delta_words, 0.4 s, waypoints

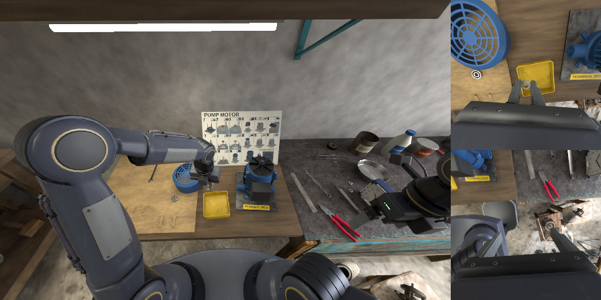R 373 404 133, 0 100 0, 100 0 3, 104. L -76 589 346, 0 100 0, 99 0 -16, 19. Base. Camera 1575, 0 73 69, 100 0 0

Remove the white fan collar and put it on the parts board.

R right 0 L left 69 down 64 near 15 ccw 9 close 19 B500500500
